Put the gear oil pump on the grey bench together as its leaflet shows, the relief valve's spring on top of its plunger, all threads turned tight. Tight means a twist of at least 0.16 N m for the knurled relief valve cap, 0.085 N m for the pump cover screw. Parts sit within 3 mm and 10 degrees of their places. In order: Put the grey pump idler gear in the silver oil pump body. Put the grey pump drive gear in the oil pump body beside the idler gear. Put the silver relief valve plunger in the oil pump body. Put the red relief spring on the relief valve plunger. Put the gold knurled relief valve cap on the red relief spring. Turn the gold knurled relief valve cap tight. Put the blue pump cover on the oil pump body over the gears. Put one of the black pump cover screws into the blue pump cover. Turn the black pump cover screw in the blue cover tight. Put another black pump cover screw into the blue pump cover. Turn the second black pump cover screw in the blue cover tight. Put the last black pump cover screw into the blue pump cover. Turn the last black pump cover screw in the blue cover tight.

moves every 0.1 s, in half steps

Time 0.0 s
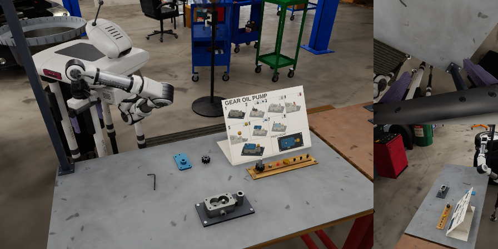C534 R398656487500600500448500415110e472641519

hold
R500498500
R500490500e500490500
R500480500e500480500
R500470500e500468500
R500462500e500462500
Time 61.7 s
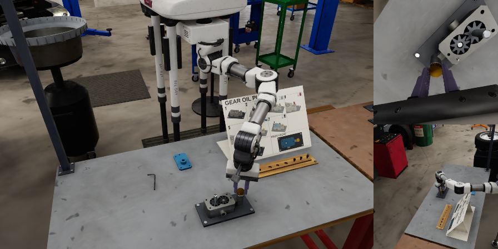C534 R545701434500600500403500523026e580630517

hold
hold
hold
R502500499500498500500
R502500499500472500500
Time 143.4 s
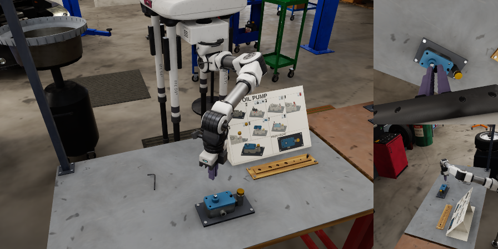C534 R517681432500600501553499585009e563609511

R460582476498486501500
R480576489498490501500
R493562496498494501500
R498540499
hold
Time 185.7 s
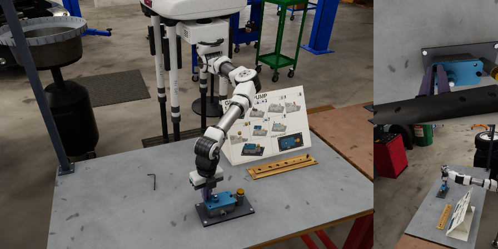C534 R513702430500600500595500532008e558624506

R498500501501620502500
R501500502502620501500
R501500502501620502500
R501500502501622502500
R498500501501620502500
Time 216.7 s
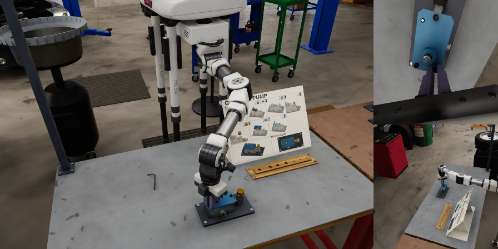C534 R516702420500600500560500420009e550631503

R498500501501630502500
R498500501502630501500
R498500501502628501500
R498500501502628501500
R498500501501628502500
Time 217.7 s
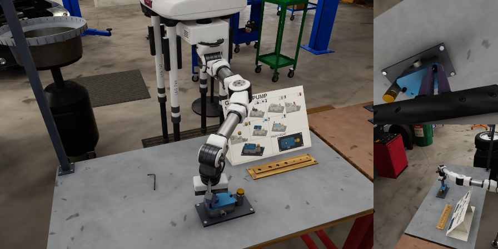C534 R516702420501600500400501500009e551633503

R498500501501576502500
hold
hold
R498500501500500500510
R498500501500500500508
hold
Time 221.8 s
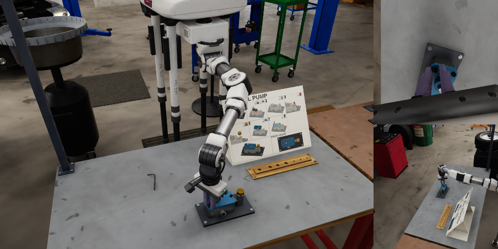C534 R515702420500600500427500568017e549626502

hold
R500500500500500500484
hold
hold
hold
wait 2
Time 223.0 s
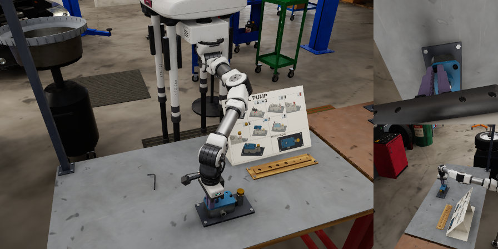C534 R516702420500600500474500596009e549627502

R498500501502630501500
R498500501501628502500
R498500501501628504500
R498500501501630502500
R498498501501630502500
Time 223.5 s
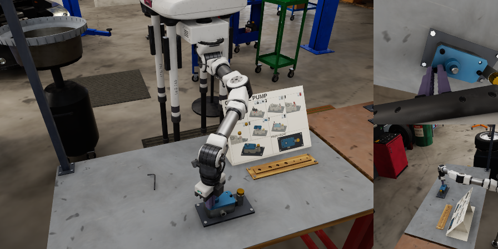C534 R516703420500600500575500566009e550629502

R498498501501628502500
R498498501502628501500
R498498501502630501500
R498498501502630501500
R498498501501628504500
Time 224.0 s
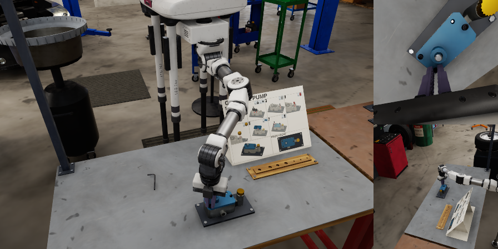C534 R516703420501600500593499462009e550631503

R498498501501628504500
R498498501501630504500
R498498501502630501500
R498498501502628501500
R498498501501628502500
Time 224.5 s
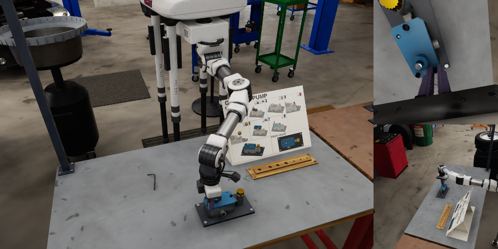C534 R516703420501600500508500400009e551632503

R498498501501630504500
R498498501502630501500
R498498501502628501500
R498498501501628502500
R498498501501630502500
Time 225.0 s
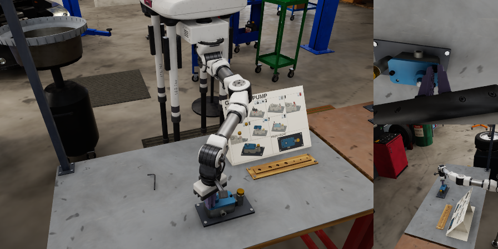C534 R516703420500600500414500448009e551633503

R498498501501630502500
R498498501502618501500
R498498501502574501500
R498498501500530500500
hold
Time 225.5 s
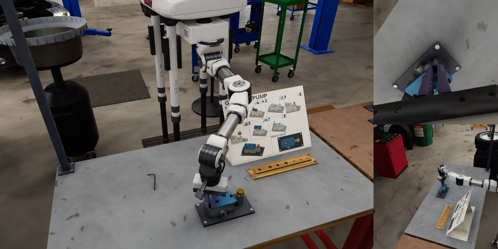C534 R516703420501600500403500523009e551634503

hold
R498498501501500502510
R498498501501500502508
hold
R498498501500498500500
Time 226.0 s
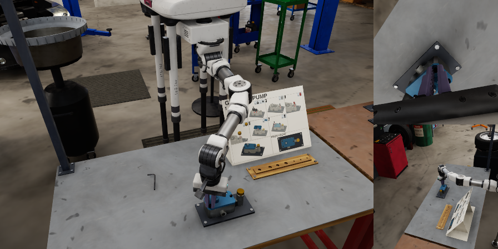C534 R516703420500600500403500524009e551634503

hold
hold
R502500499500494500500
R500494500500478500500
R499490498500456500500
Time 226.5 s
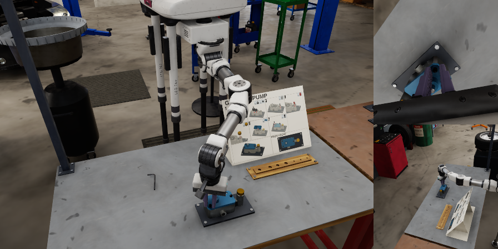C534 R515702420500600500402500518017e551634503

R497492497499422498500
R497496497499396498500
R499500498499382498500
R501500498498380499500
R500500500498380499500
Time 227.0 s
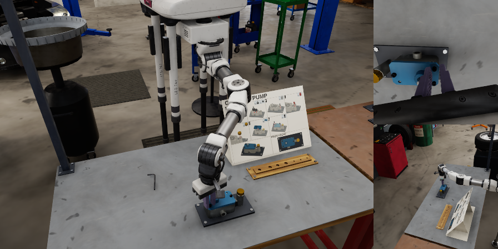C534 R515701420500600500421501438017e550633502

R498498501498378499500
R500500500500378500500
R500500500500378500500
R500500500499380498500
R500500500499380498500
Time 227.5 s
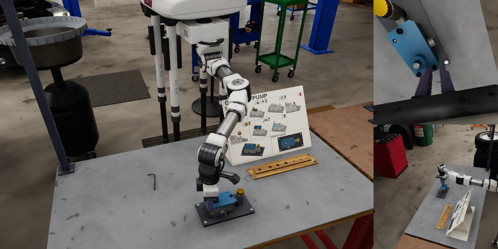C534 R515701420500600500514500401017e550632502

R500500500499380498500
R500500500498378499500
R500500500498378499500
R500500500499378498500
R500500500500380500500
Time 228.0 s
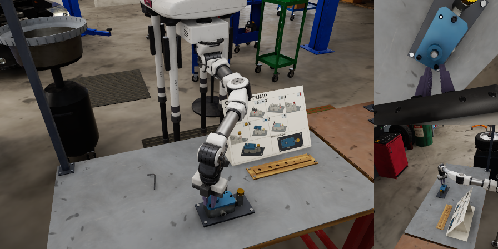C534 R515701420500600500592500462017e550631502

R498500501499380498500
R500500500498378499500e498482499
R500500500498378499500
R502498499499380498500
R500500500499380498500
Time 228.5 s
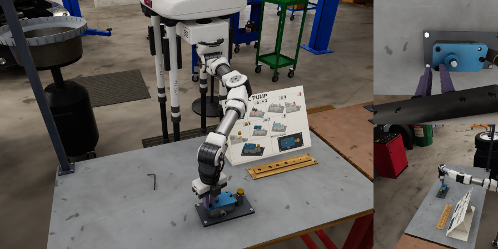C534 R515701420500600500585500552017e549628502

R500500500499378498500
R500500500499378498500
R500500500500378500500
R500500500499380498500
R501500504499380498500
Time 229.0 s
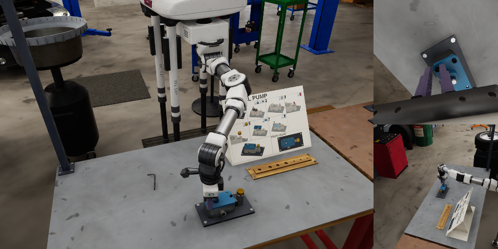C534 R515701420500600501488499599017e548627502

R503500503499386498500
R503506503498408499500
R502510501500438500500
R501510502500468500500
R500504500
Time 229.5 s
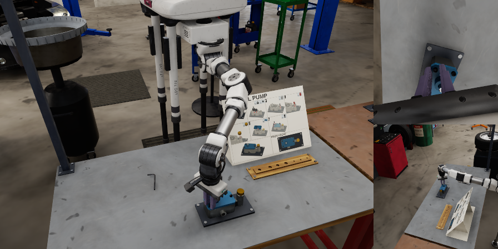C534 R515702420500600501428500569017e548626502

hold
hold
R500500500500500500483
hold
hold
hold
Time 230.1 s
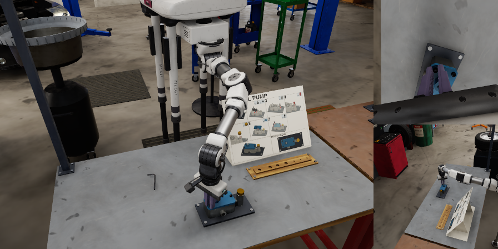C534 R516702420500600500427500568009e549626502

hold
hold
R499500502500502500500
R499500502500532500500
R499500502502578501500
R499500502502614501500
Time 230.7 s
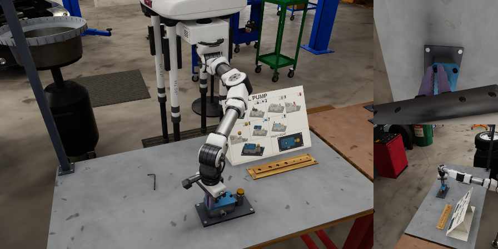C534 R516702420500600500444500583009e549626502

R499500502502628501500
R498500501501632502500
R498500501502630501500
R498500501501630502500
R498500501501628502500
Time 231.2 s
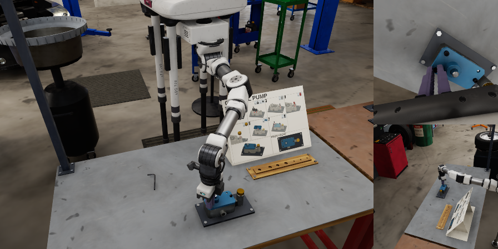C534 R516703420500600500559500581009e550628502

R498500501501630502500
R498500501502630501500
R498500501502630501500
R498500501503628503500
R498500501501628504500
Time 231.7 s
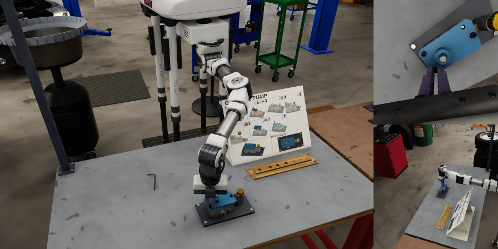C534 R516703420501600501599500484009e550630503

R498500501501628504500
R498500501501630502500
R498500501502630501500
R498500501502630501500
R498500501503628503500
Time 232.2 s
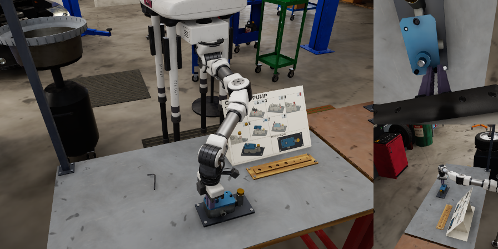C534 R516703420501600500529500404009e551632503

R498500501501628504500
R498500501501628504500
R498500501501630502500
R498500501502630501500
R498500501502628501500
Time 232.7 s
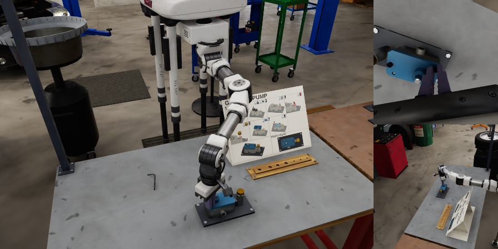C534 R516703420500600500427500431009e551633503

R498500501502628501500
R498500501501628502500
R498500501501628502500
R499500502501598502500
R499500502501552502500
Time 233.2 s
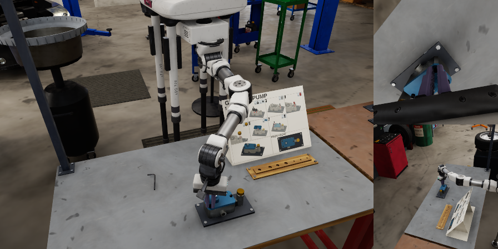C534 R516703420500600500402501521009e551634503

hold
hold
R498502501502498499510
R498502501502498499509
hold
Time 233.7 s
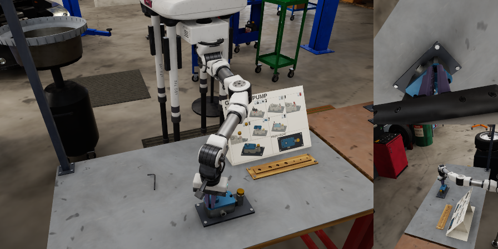C534 R516703420500600500403500524008e551634503

hold
hold
hold
hold
R500494500500488500500
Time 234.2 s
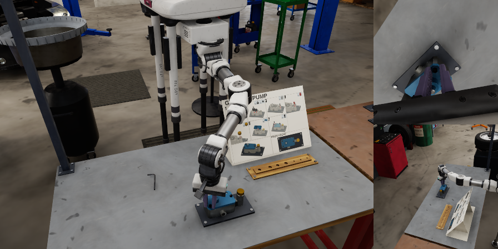C534 R515703420500600500403500523017e551634503

R499488498500470500500
R499488498500438500500
R497494497499402498500
R499498496499380498500
R499500498498372499500
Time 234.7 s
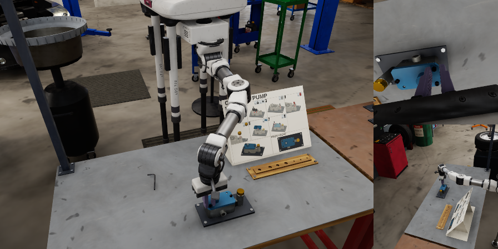C534 R515701420500600501411500453017e550633502

R500500500498370499500
R498500501499370498500
R500498500499370498500
R500500500499370498500
R500500500498372499500
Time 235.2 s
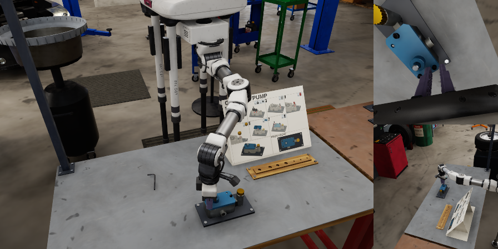C534 R515701420500600500503500400017e550632502

R500500500498372499500e498490501
R500500500499370498500
R500500500500370500500
R500500500498370501500
R500500500498372499500
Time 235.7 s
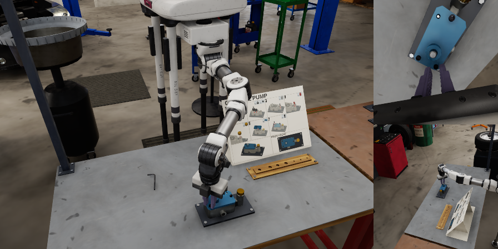C534 R515701420500600500591500459017e550630502

R500500500499372498500
R500500500499370498500
R500500500499370498500
R500500500499370498500
R500500500499370498500
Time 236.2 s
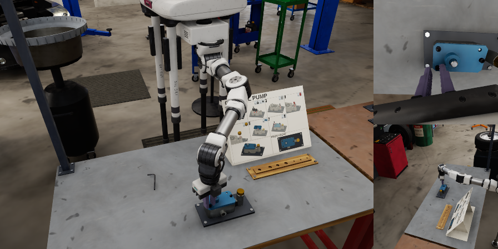C534 R515701420500600500577500563017e549629502

R500500500499370498500
R501500502498372499500
R501498502498372499500
R503504503499390498500
R503510503500420500500e497492497
